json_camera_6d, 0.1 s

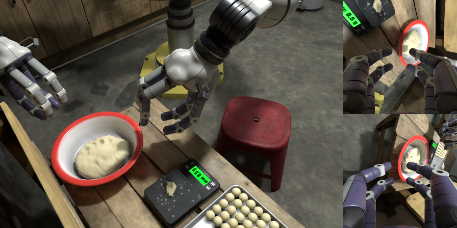R -379 -23 842, 57 75 32, 63 -15 -76, 47, tips 29 -39 233, 29 33 232, -29 33 232, -29 -33 232. L -43 10 779, -55 66 51, -82 -32 -47, 53, tips 29 42 234, 29 -37 233, -29 -37 233, -29 37 233. Camera 1171, -6 -69 -72
{"right": {"position": [-0.379, -0.023, 0.842], "rotation": [0.525, -0.638, 0.563, 0.632, -0.150, -0.761], "gripper": 0.047, "thumb": [0.029, -0.039, 0.233], "index": [0.029, 0.033, 0.232], "middle": [-0.029, 0.033, 0.232], "ring": [-0.029, -0.033, 0.232]}, "left": {"position": [-0.043, 0.010, 0.779], "rotation": [0.147, 0.675, -0.723, -0.823, -0.322, -0.468], "gripper": 0.053, "thumb": [0.029, 0.042, 0.234], "index": [0.029, -0.037, 0.233], "middle": [-0.029, -0.037, 0.233], "ring": [-0.029, 0.037, 0.233]}}

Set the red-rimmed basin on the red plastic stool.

{"right": {"position": [-0.374, -0.015, 0.843], "rotation": [0.547, -0.631, 0.550, 0.602, -0.160, -0.782], "gripper": 0.061, "thumb": [0.029, -0.043, 0.235], "index": [0.029, 0.043, 0.235], "middle": [-0.029, 0.043, 0.235], "ring": [-0.029, -0.043, 0.235]}, "left": {"position": [-0.058, 0.022, 0.782], "rotation": [0.162, 0.661, -0.733, -0.805, -0.341, -0.486], "gripper": 0.060, "thumb": [0.029, 0.043, 0.234], "index": [0.029, -0.043, 0.235], "middle": [-0.029, -0.043, 0.235], "ring": [-0.029, 0.043, 0.235]}}
